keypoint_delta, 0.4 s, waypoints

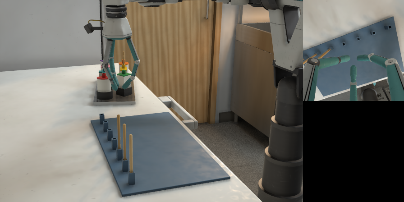R -96 363 1143, 1 100 1, 55 -1 84, 19, tips 0 -16 200, 14 8 200, -14 8 200. Base. Camera 1425, 0 34 94, 100 0 0

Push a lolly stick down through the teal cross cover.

R507516397500500506496500498t500500500i500500500m500500500 B500499500
